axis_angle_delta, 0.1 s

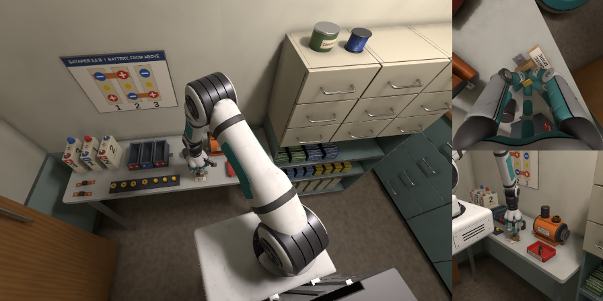R 551 152 853, 0 0 -100, 16 99 0, 12, tips 0 -14 147, 16 -5 147, 8 12 147, -8 11 148, -16 -5 147. Camera 12 167 1777, 54 -17 -82, -29 -96 0

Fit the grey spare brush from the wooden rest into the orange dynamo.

position: 0.0 0.0 -0.1; gripper: 0.0; thumb: 0.0 0.8 -0.5; index: -1.2 0.4 -0.7; middle: -0.7 -1.0 -0.7; ring: 0.7 -1.0 -0.8; little: 1.1 0.4 -0.7
